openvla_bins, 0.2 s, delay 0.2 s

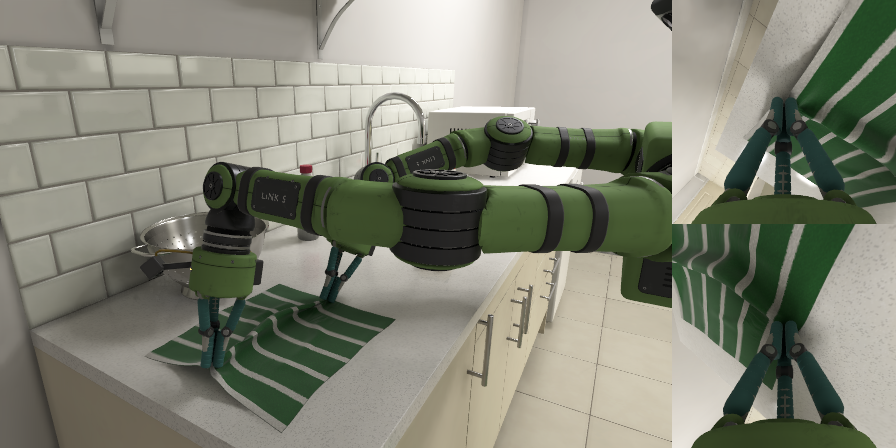R -15 129 810, -37 92 -12, -31 0 95, 5. L -167 180 595, -14 99 4, -47 -10 88, 4. Camera 383, -2 -95 -30

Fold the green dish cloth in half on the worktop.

128 95 122 135 122 137 17 129 100 121 132 127 133 0
